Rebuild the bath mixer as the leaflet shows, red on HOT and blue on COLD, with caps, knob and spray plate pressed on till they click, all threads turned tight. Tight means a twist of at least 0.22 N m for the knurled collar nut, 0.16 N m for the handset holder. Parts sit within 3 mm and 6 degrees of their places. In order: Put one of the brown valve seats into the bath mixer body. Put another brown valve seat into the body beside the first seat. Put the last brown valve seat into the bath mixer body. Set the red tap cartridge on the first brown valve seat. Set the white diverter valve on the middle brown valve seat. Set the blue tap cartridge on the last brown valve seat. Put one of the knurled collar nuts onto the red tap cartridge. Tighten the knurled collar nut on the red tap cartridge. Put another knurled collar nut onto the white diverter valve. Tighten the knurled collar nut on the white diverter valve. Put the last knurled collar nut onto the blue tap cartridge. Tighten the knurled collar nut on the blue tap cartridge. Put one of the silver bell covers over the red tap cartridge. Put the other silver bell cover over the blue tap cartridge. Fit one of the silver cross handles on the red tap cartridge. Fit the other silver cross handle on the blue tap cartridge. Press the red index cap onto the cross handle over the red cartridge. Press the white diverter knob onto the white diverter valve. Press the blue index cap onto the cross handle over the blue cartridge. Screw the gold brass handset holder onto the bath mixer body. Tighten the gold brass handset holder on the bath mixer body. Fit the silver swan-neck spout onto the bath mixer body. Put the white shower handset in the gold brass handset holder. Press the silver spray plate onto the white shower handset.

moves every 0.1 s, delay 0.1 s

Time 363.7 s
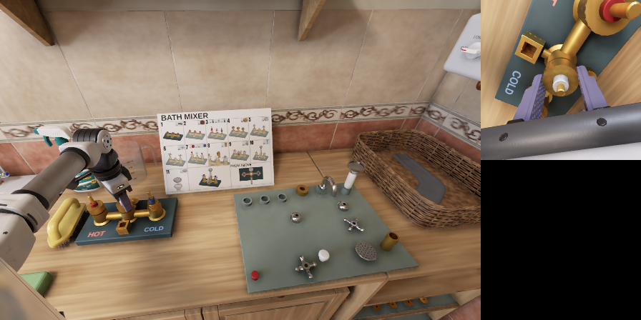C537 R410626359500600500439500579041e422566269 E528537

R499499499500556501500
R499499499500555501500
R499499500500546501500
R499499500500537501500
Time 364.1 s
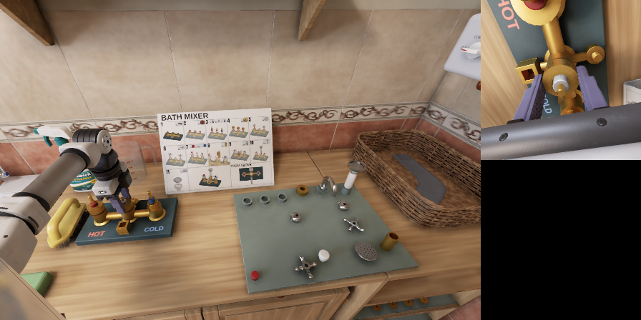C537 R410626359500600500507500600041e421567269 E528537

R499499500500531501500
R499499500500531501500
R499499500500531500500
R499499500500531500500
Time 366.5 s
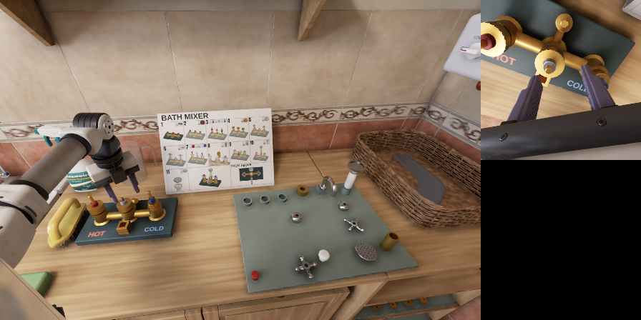C537 R418612361500600501572500569051e423561271 E528537

R556491513500486500500
R558497513500486499500
R558501512500486499500
R558503513500486500500
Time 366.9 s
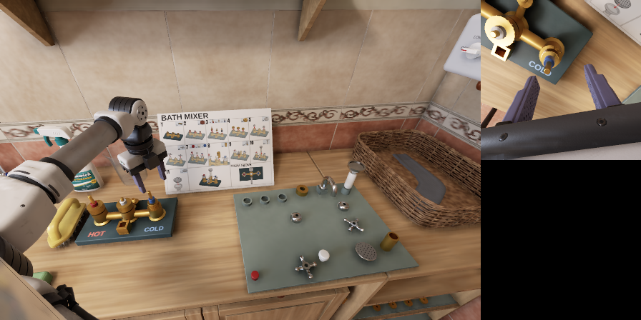C537 R440609366500600500558500582059e426557277 E528537

R557506513500486500500
R557508513500486499500
R557510512500486499500
R557510512500486499500
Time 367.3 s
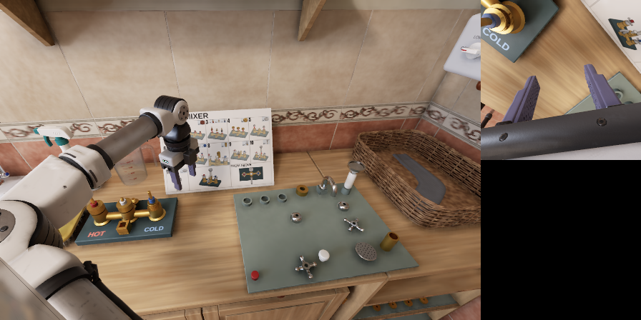C537 R466612371500600500538500592059e432556288 E528537

R557510513500486500500
R557510513500486500500
R558510513500487500500
R557510513501486499500
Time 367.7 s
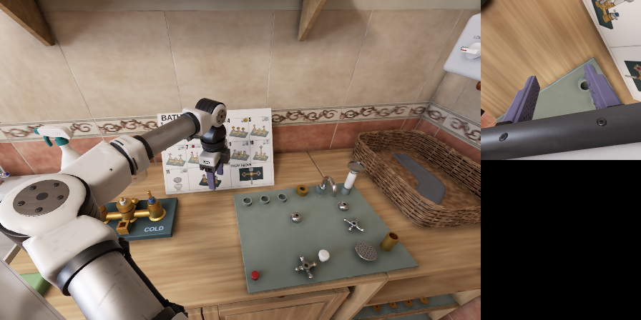C537 R486615376500600500522501598059e441556300 E528537

R557510513501486499500
R557510512500486500500
R557510512500487500500
R557510512500486500500
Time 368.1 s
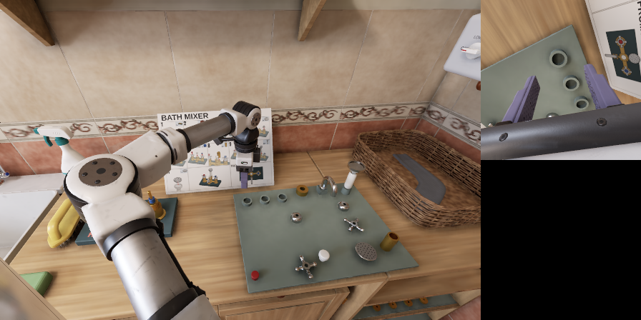C537 R512620381500600499501501600059e453557313 E528537

R557510513501486500500
R557510513501486500500
R557510513501487499500
R556510512500486499500
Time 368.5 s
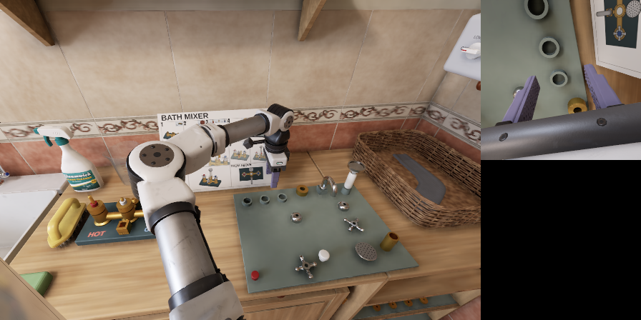C537 R534624386500600500481500598059e470559324 E528537

R556512512500487500500
R553515511500487500500
R540519508501491500500
R524518505501494500500
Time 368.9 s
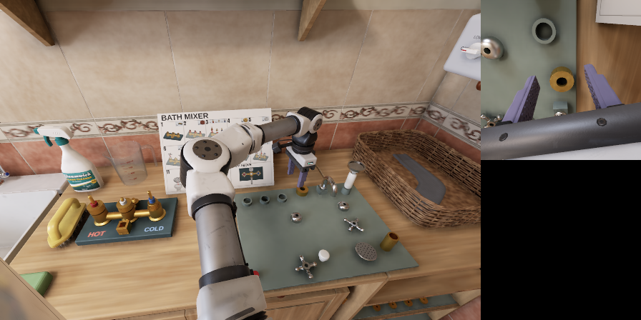C537 R553629390500600499466501594059e488564331 E528537

R509512503
hold
hold
R500500500
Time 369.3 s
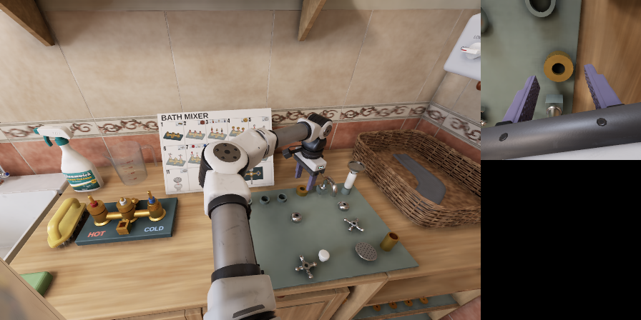C537 R557633391499600500463500593059e490565332 E528537

hold
R500504499
R501509498
R501516497
R501521498
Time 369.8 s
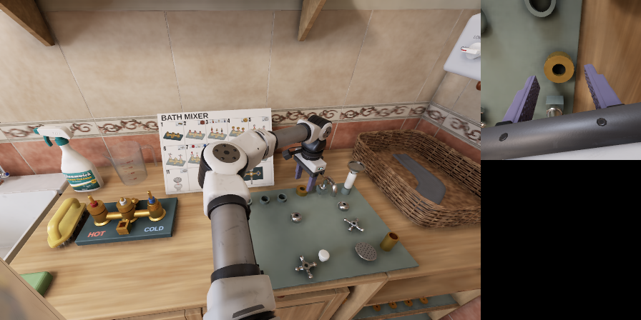C537 R558635391500600500463500593059e490567332 E528537

R500522499
R500517500
R500510500
hold
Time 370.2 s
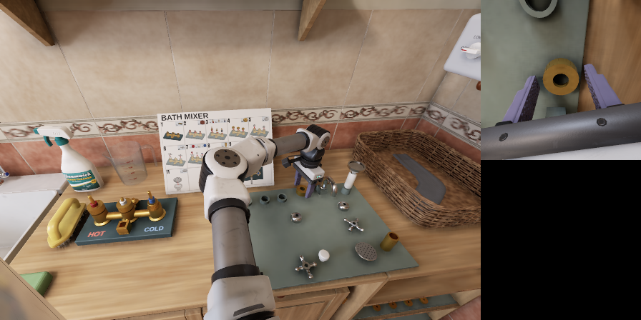C537 R558642390500600500463500593059e490570332 E528537

hold
hold
R500500500500500499460
R500500500500500499460
R500500500500500500460
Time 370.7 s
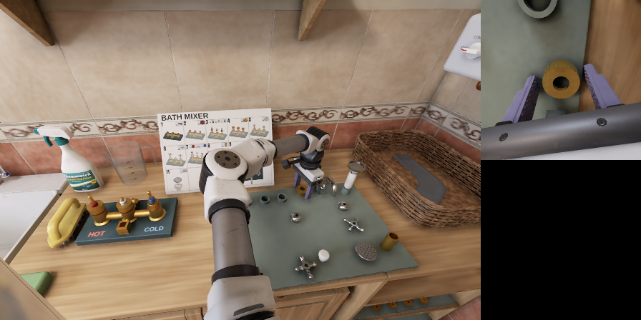C537 R558643390500600500463500593058e490570332 E528537

R500500500500500500460
R500500500500500500490
R500500500500500500490
R500500500500500500490
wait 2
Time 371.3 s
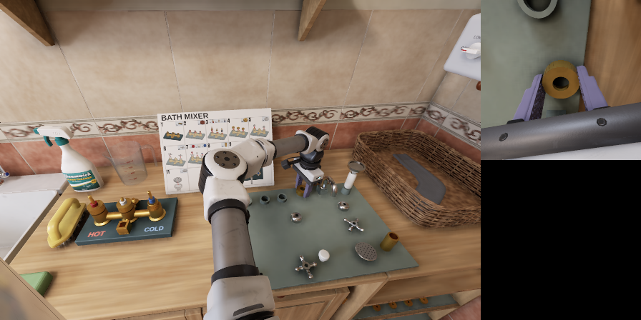C537 R558643390500600500463500593041e490570332 E528537

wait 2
R497489499500499500500
R491479498500497500500
R475473494500493500500
R458475490500489500500
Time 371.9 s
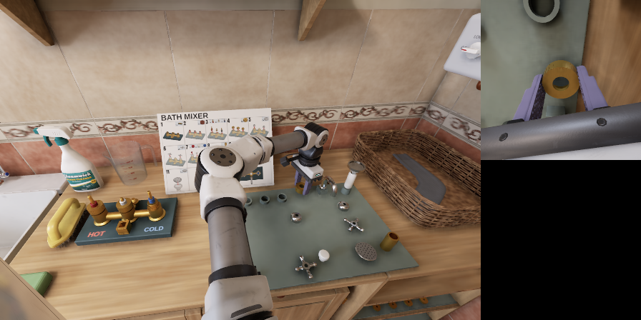C537 R551636389500600500457500590041e485566331 E528537

R447480488500486500500
R444484487499485500500
R444486486499484500500
R443486487499484500500
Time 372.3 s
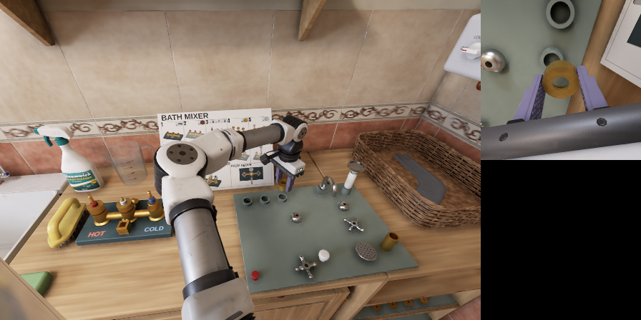C537 R529629384501600500439500579041e467560322 E528537

R443486487500485500500
R444486487500485501500
R444486486500485501500
R444486486499485500500
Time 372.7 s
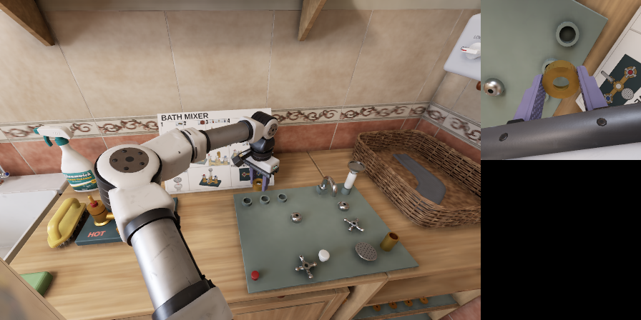C537 R507624378500600501424500565041e451554310 E528537

R443487487499484500500
R444486487500484500500
R445486487500485500500
R444486487500485500500
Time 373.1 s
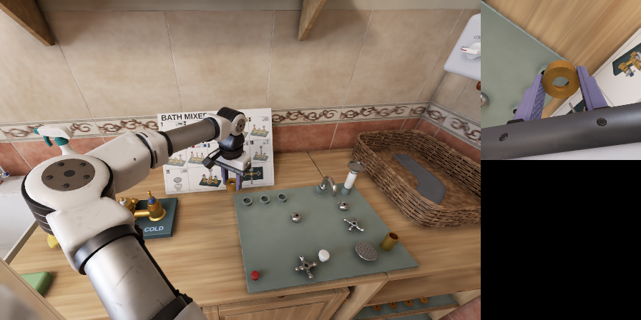C537 R485618373500600500412500547041e440551297 E528537

R443487487499485500500
R444487487499485500500e479504470
R444486487500485500500e479510471
R444486487500484500500e482507471
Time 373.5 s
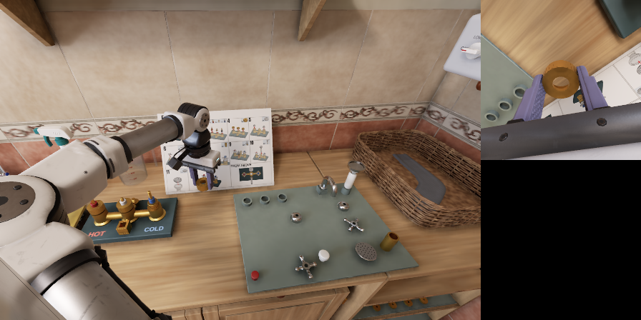C537 R465614369501600500405501530041e432551284 E528537

R444486486500484501500
R444487486500485501500
R444490487500485500500
R446495488500486500500
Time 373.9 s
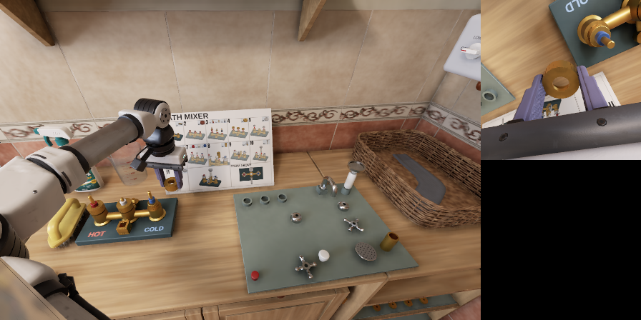C537 R440608363501600500400501506041e427551274 E528537

R461511491499489500500
R478525494500494501500
R492532498
R497528499500499500500
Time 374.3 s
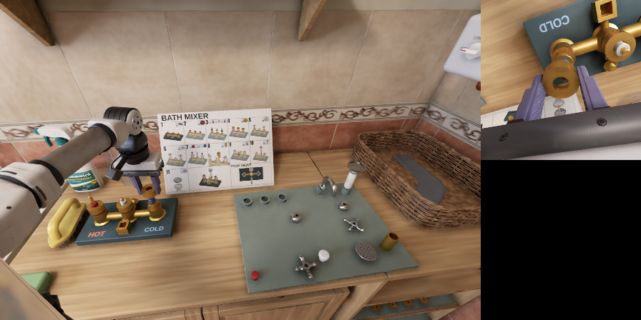C537 R431616360500600500400500499041e425554270 E528537

R500517500
R500507500500500500500
hold
hold
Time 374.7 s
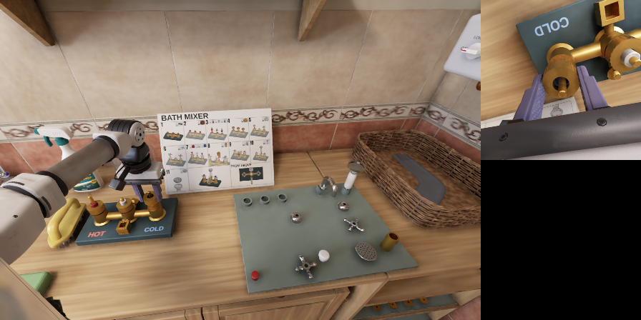C537 R431621360500600500400500499041e424556270 E528537

hold
R500500500
R500503501
R500505501
R500506502
R500505501
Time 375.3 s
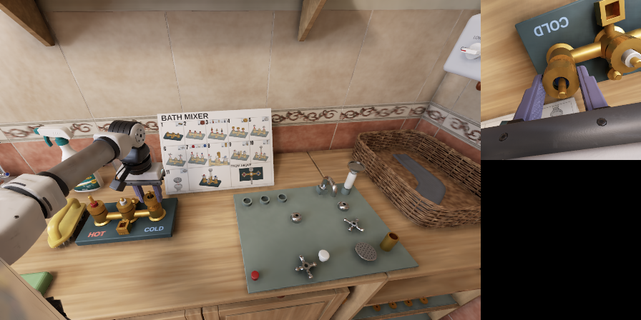C537 R431622361500600500400500498041e424557271 E528537

R500506501
R500506500
R500506500
R500505500
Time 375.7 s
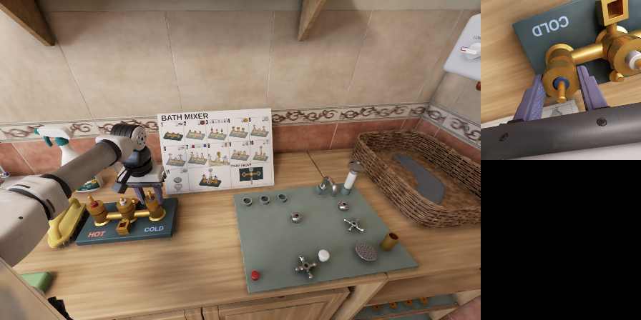C537 R431625361500600500400500498041e424558271 E528537

R500503500
hold
hold
R500500500500521500500
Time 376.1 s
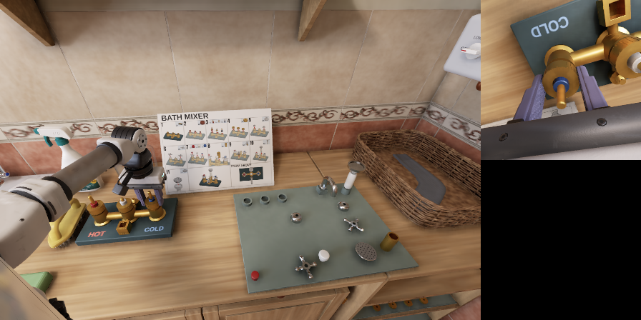C537 R431626361500600500400500498041e424559271 E528537

R500500500500543500500
R500500500500555500500
R500500500500556500500
R500500500500556500500
